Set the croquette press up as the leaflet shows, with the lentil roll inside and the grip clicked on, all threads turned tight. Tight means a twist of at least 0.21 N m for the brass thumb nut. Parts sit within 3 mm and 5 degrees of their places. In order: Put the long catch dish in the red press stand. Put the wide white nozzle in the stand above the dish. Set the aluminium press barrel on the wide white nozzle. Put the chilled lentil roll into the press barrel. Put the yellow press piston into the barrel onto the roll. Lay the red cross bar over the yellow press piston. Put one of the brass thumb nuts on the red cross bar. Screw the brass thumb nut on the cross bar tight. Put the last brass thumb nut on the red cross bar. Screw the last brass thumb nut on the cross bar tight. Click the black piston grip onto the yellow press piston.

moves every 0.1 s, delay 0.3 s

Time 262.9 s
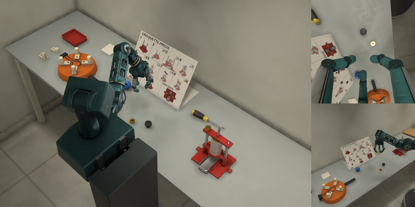C546 R477820582501600499400501499040t500472653i524514653m475514653e450781519

hold
R496510500500496500500
R495522498500492500500
R491536497500488500500
R487544497500484500500
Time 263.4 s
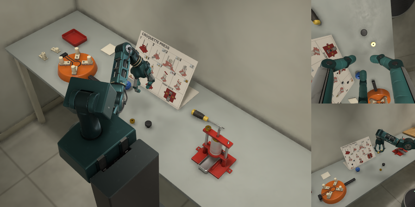C546 R478820581500600500400500498040t500472653i524514653m475514653e451781518

R484549496500482500500
R484550495500481500500
R484549493501481500500
R484546491501481500500
R485541491500482500500
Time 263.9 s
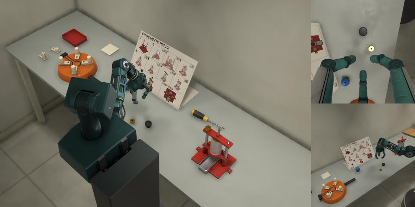C546 R472841580500600500404500472040t500472653i524514653m475514653e448798512

R486536492500484500500
R490527494500488501500
R494517495500493501500
R497507498501497500500
R499502499
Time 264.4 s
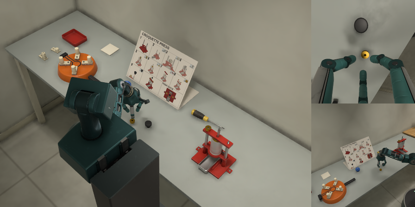C546 R464862576501600500417500445040t500472653i524514653m475514653e444816502

R500500500500500500500
hold
R500500500
R500502500
R500509500
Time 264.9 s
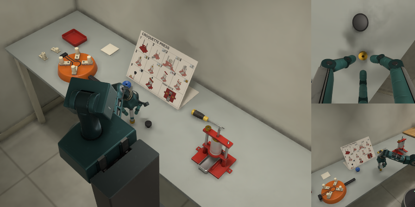C546 R463867575500600500421500439040t500472653i524514653m475514653e443819499

R500516500
R500520500
R500520500
R500517499
R500513499
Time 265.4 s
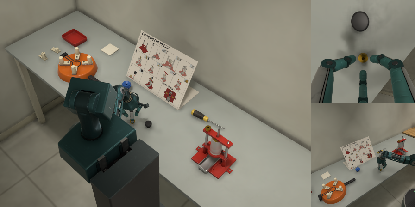C546 R463871575500600500421500439040t500472653i524514653m475514653e443819499

R500507500
hold
hold
Rt500503500i497498500m503498500
Rt500505500i495497500m505497500
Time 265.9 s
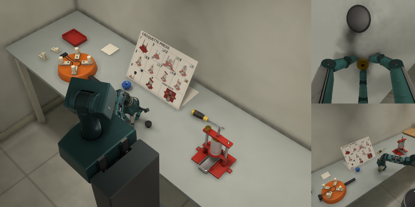C546 R463878575500600500421500439040t500472653i524514653m475514653e443819498

Rt500505500m505497500
Rt500505500i495497500m505497500
Rt500505500i495497500m505497500
Rt500505500i495497500m505497500
Rt500501500i498499499m503498499
Rt500506497i492495495m508495495
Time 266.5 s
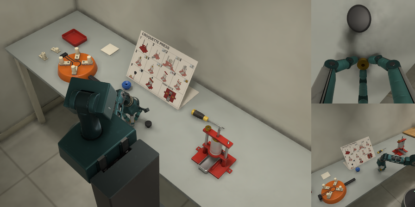C546 R463878575500600500421500439028t500477653i519511653m481511653e443819498

Rt500511495i486492492m514492492
Rt500510495i488493493m512493493
Rt500509496i488493494
hold
hold
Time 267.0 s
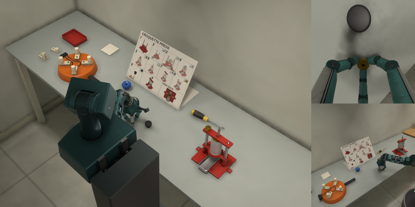C546 R463878575500600500421500439023t500479653i517510653m483510653e443819498

R501491501500498500500
R504480503500496500500
R511470508500492500500
R516465512500489500500
R515463513500489500500
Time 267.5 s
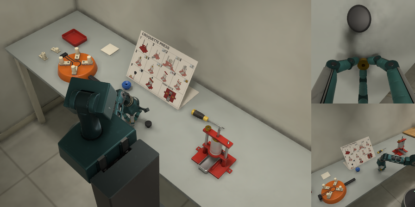C546 R463877575500600500421500438023t500480652i517510652m484510652e444819498

R511465512500491500500
R506472509500494500500
R501481506
R499491502
hold
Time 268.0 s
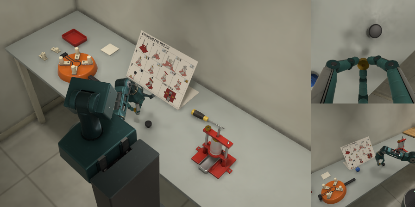C546 R469860580500600500433500426023t500480652i517510652m484510652e448813503

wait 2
R500499500
R500494500e500494500
R500486500e500486500
R500479500e500480500
R500474499e500478500
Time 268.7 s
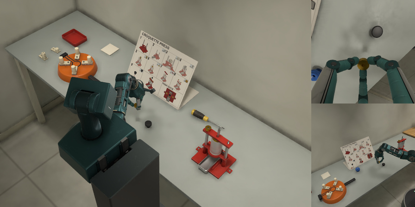C546 R470854582500600500434500425023t500480652i517510652m484509652e449811505

R500473499i488492494m511494495e500477501
R500476500e500478500
R500479500e500479500
R500480500e500480500
R500481499e500480500
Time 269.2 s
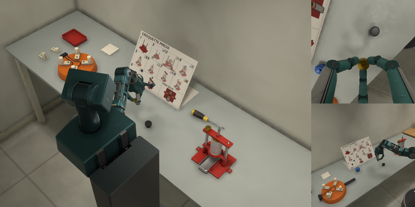C546 R470843582500600500434500425023t500480652i517510652m484510652e449801505

R500480499e500479500
R500478500e500478500
R500479500e500479500
R500480500e500480500
R500482500e500481500
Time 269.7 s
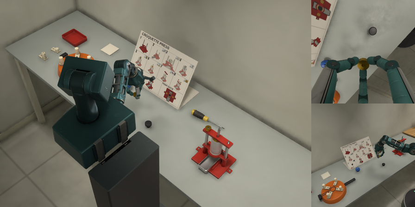C546 R470832582500600500434500425023t500480652i517510652m483510652e449790505

R500486500e500482499
R500493499e500488499
hold
hold
hold
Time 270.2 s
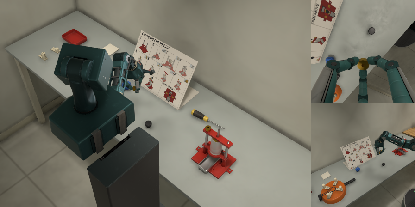C546 R470822582500600500434500425023t500480652i517510652m483510652e449779505

hold
hold
B500500496
Ri488492494m511495495 B502500487
R500499500i488492494m511495495 B503500476
Ri488492494m511495495 B505500466
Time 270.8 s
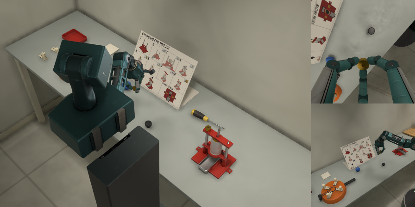C546 R470822582500600500434500425023t500480652i517510652m483510652e449778505

R501500501i488492494m512495495 B506500457
Ri488492494m512495495 B507500448
Ri488492494m512495495 B508500440
R501499499i488492494m512495495 B509499433
Ri488492494m512495495 B509499428
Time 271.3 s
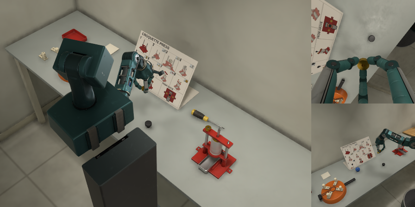C546 R481822581500600500429500430023t500480652i517510652m483510652e455778506

Ri488492494m512495495 B510499424
Ri488492494m512495495 B511499421
Ri488492494m512495495 B511499418
R500500500i488492494m512495494 B511499418
Ri488492494m512495494 B510499419
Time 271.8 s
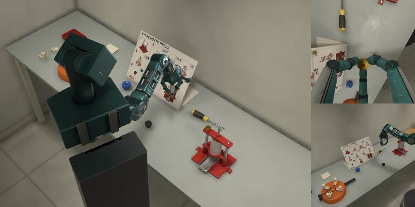C546 R515822573500600500414500449023t500480652i517510652m483510653e473778507

Ri488492494m512495494 B510499422
Ri488492494m512495495 B510499426
Ri488492494m512495495 B509499431
Ri488492494m512495495 B508499437
Ri488492494m512495494 B507499444
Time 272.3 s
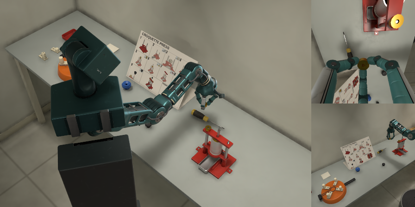C546 R557822550500600500402500480023t500480652i517510652m484510652e494778501

Ri488492494m512495494 B506499453
R499499500i488492494m512495494 B505499463
Ri488492494m512496495 B504499472
R499500501i488492494m512496495 B502500483
R499500502i488492494m512496495 B501500493
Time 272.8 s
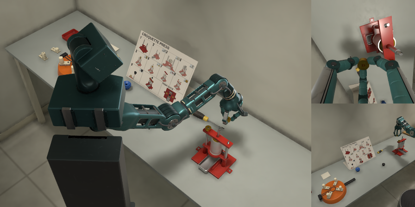C546 R580822527500600500400500502023t500480652i517510652m484510652e508778493

Ri488492494m512496495
R499499500i488492494m512496495
Ri488492494m512496495
Ri488492494m512496495
Ri488492494m512496495
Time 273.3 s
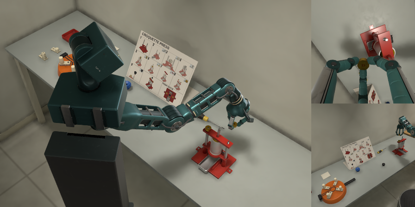C546 R585822521500600500400500508023t500480652i517510652m483510653e511778491

Ri488492494m512496495
Ri488492494m512496495
Ri488492494m512496495
Ri488492494m512496495
Ri488492494m512496495
R498500496500499500500i488492494m512496495
R496502490500497500500i488492494m512496495
R493502480500495500500i488492494m512496495
R491501471500495500500i488492494m512496495
R489501468500495500500i488492494m512496495
R488502470i488492494m512496495
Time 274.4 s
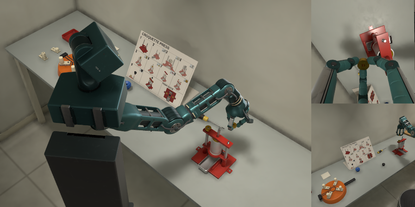C546 R584822519500600500400500506023t500480652i517510652m483510653e510780490

R489502476500498501500t501510495i487491493m513495494
R492502484t501511495i486490492m514495493
R495501491t501512494i484490491m516494492
Ri484489491m517493491
Rt501512494i484489491m517493492
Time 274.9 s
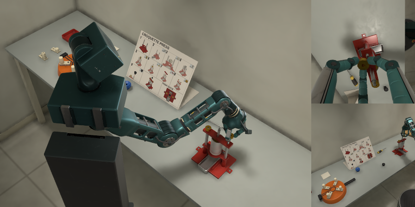C546 R579823504500600500400500499022t500480652i517510652m483510653e504790481

Ri484489491m517493492
Ri483489491m517494492
R500502500i483489491m517494492
R501505501t501512495i483489491m517494492
R500508501t501512495i483489491m517494492
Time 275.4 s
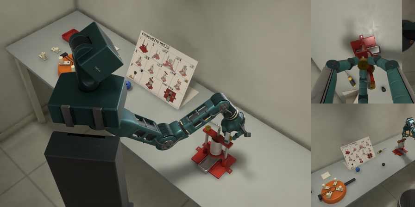C546 R577824502500600500400500498022t500481652i517510652m484509652e503791479

R500507501t501512495i483489491m517494492
R500506500i483489491m517494492
R500505500t501512494i483489490m517494491
R500506500t501512494i484489491m517494492
R500506500i483489491m517494492
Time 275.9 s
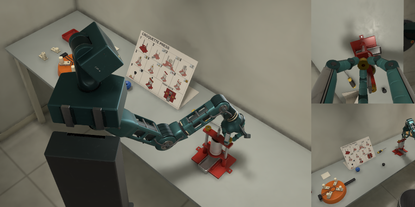C546 R578827502500600500400500498022t500481652i517510652m484509652e503792479

R500504500t501512495i483489491m517494492
Rt501512495i484489491m517494492
Rt501512495i484489491m517494492
Ri484489491m517494492
Ri484489491m517494492
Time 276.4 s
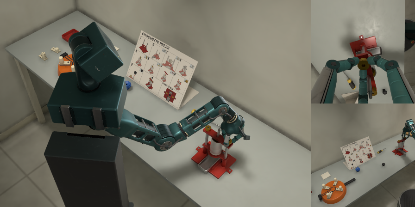C546 R578829502500600500400500498022t500481652i517510652m484509652e502792479

R500501500500511500500t501518491i477485485m524490486
R500501500500532500500t501520490i474484483m526489484
R501501500499548500500t501520489i474484482m527488483
R501501500499553500500t501520489i474484482m526489484
R500500500499553500500t501519490i474483482m526489484
R500500500500554500500t501519490i474484483m526489484
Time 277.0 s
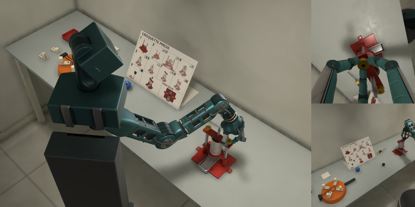C546 R578829502500600500404499528021t500481652i517510652m484509652e503791481

R501500500500553500500t501519490i474484482m526489484
R501500500500550500500t501519490i474484483m526489484
R501500500499541500500t501519490i474484483m526489485
R501500500499523500500t501519490i474484483m526489485
Rt501519490i474484483m526489485
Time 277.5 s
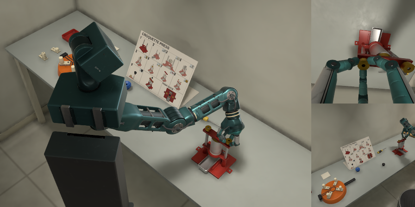C546 R578829502499600500469500595021t500481651i517510652m484509652e512778489

Rt501519490i474484483m526489485
Rt501519490i474484483m526489485
Rt501512495i483490491m516493492
Rt500502499i497498499m503499499
Rt500499500i501500500m499500500
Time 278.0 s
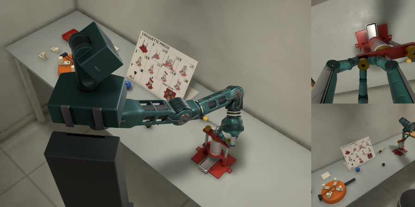C546 R578829502499600499498501600021t500481651i517510652m484509652e518767491

Rt500499500i501500500m499501500
R500501500t500499500i501501500m499501500
Rt500498499i501501499m498501499
Rt500494500i504502500m495503500
Ri505503499m495503500
Ri503502500
Rm498501500
R500499500500493500500t500501500i498499500m502499500
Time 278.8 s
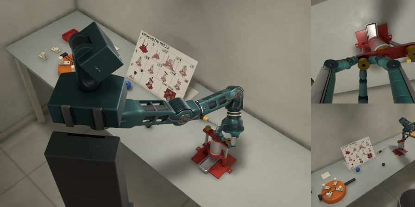C546 R578829502500600499498501600030t500477652i521512652m481511652e518767491

R500499500501476500500t500505499i493496498m507496498
R499499500501460500500t500501500i499500500m501500500
R498500500500452500500m498501501
R498499500500448499500t500498501
R499500499500447499500
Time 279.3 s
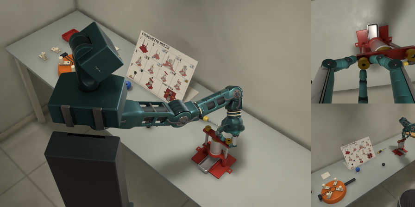C546 R578829502499600500483500598033t500475652i522512652m480512652e516772491

R500500498500447500500
R500500499500448500500
R500500500500452499500t500503500i498499500m503498500
R500500500500469499500t500505500i496498500m504498500
R500500499500490500500t500504500
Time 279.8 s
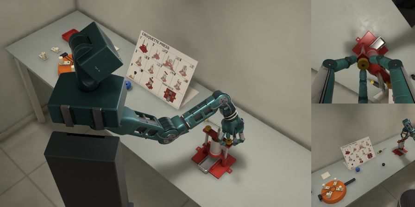C546 R577829502499600500410499544035t500474653i522513652m478513653e504789483

R499500500500518500500t500507497i492495497m509495496
R499500500501541500500t500501500i499499500m501500500
R500500500500552500500
R500500500500554500500
R500500501500554500500i500500501
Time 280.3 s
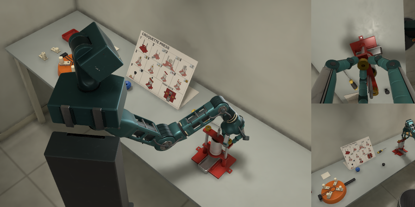C546 R577829502500600500400500510025t500479652i518510652m482511652e502792480

R500500501499554500500
R501499500499553501500
R500499500500548501500t500498499i501501499m498501499
R500499499500531500500t500495499i504502499m496502499
R500499499499509500500m496502500
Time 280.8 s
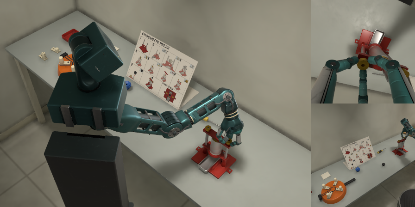C546 R577829502500600501452500588027t500478653i519511653m481511653e510780488

R500500500500481500500t500498500
R499500501500459500500
R498501500500448500500
R499500500500447500500
R500500499500447500500
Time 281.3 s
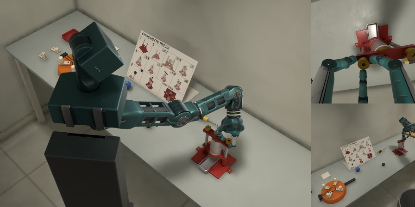C546 R578829502500600500485500599036t500474652i523513652m478513652e516772491

R500500499500447499500
R500500499500448499500
R500500499500452500500t500502500i498499500m503499500
R500500499500469500500t500504500i496498500m504498500
R500500499501490499500
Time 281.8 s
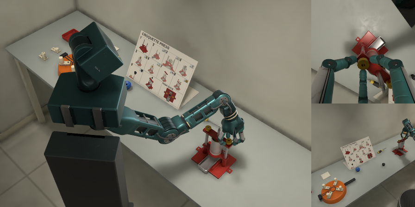C546 R577829502499600500410500544036t500474652i523513652m477513653e504789483

R500501500501518500500t500502499i496498498m504497498
R500500500500541500500t500510496i487492494m514492493
R500500501499552500500t500517492i479488488m523487487
R500500500500554500500t500518491i478487487m523486485
R500499500500554500500t500516492i480488488m521488487
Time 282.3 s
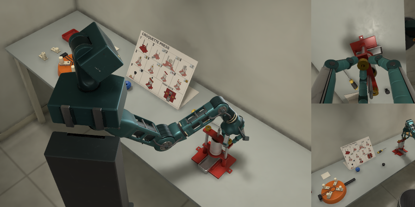C546 R578829502500600500400500503029t500478652i520511652m480511653e502792480

R500499500499553500500t500514493i482489489m519489488
R500499501499552500500t500513494i483490490m519489489
R500499500500548500500t500510496i487492494m514492493
R500499500500531500500t500504499i495497498m505497498
R500499500500510500500t500499500i501500500m499500500
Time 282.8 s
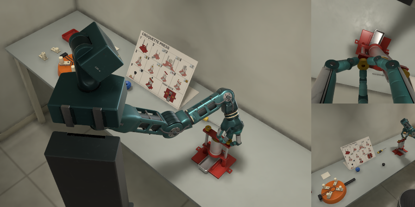C546 R577829502500600500452500588022t500480651i517510650m484509651e510780488

R500499500500482500500
R500500500500459500500t500499499i501501499m499501499
R499500500500448500500t500499499
R499500499500446500500t500499500
R500500499500447500500
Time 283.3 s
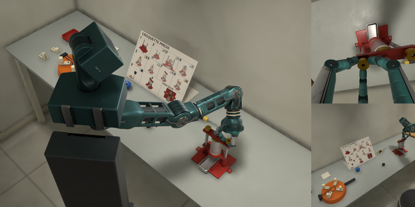C546 R578829502500600500486500599026t500479651i519511651m482510652e516772491

R500501499500447500500
R500501500500448500500
R500500499500452499500t500499501i502501502m497502501
R500499499500469499500t500500501i500500501m500500501
R500500499501490500500t500509497i488493495m512493495
